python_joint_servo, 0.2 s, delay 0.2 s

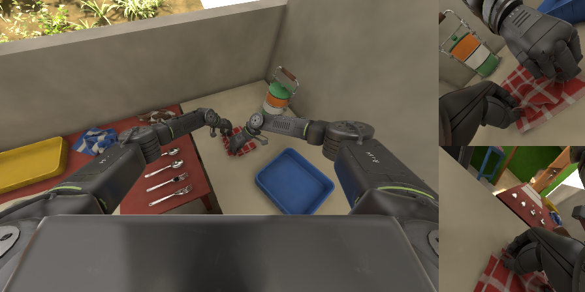R joints 63 29 -101 69 118 -51 -89, 469 -84 816, 0 0 -100, -34 94 0, 3, tips 13 32 104, 20 48 105, 5 48 105, -8 34 52, -18 34 47. L joints 57 8 -84 47 90 -37 -42, 572 -35 817, 1 -1 -100, -37 93 -1, 0, tips 14 -35 103, 21 -49 105, 5 -47 104, -8 -35 51, -18 -33 47. Torso joints 819. Base. Head 0 60. Camera 121 -1 1472, 50 0 -87, 0 -100 0
right.servo_j([1.100, 0.499, -1.757, 1.199, 2.068, -0.889, -1.559])
right.gripper.move(0.003)
right.move_thumb(0.013, 0.032, 0.104)
right.move_index(0.020, 0.048, 0.105)
right.move_middle(0.005, 0.048, 0.105)
right.move_ring(-0.008, 0.034, 0.052)
right.move_little(-0.018, 0.034, 0.047)
left.servo_j([0.989, 0.133, -1.467, 0.817, 1.567, -0.640, -0.734])
left.gripper.move(0.000)
left.move_thumb(0.014, -0.035, 0.103)
left.move_index(0.021, -0.049, 0.105)
left.move_middle(0.005, -0.047, 0.104)
left.move_ring(-0.008, -0.035, 0.051)
left.move_little(-0.018, -0.033, 0.047)
torso.move(0.819)
base.move(0.000, 0.000, 0.000)
head.move(0.000, 1.046)

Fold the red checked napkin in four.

right.servo_j([1.100, 0.493, -1.760, 1.210, 2.059, -0.878, -1.541])
right.gripper.move(0.018)
right.move_thumb(0.013, 0.023, 0.104)
right.move_index(0.020, 0.056, 0.105)
right.move_middle(0.005, 0.056, 0.105)
right.move_ring(-0.008, 0.034, 0.055)
right.move_little(-0.017, 0.033, 0.049)
left.servo_j([0.985, 0.157, -1.470, 0.848, 1.560, -0.638, -0.723])
left.gripper.move(0.020)
left.move_thumb(0.012, -0.022, 0.104)
left.move_index(0.020, -0.056, 0.105)
left.move_middle(0.005, -0.056, 0.105)
left.move_ring(-0.008, -0.034, 0.055)
left.move_little(-0.017, -0.032, 0.050)
base.move(0.000, 0.000, 0.001)
head.move(0.002, 1.046)
